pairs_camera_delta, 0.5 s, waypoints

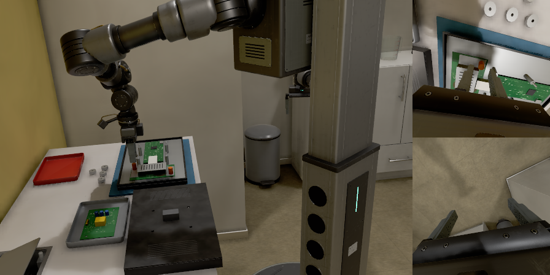R 437 -122 1900, 6 93 37, -99 0 15, 110. L -248 65 1396, 6 93 37, -10 -36 93, 32. Base. Camera 645, -6 -93 -37

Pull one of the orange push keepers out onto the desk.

R: position x=+0 y=+0 z=+0 | L: position x=+1 y=+32 z=+13 rotation rx=+0.2 ry=+0.0 rz=+0.1
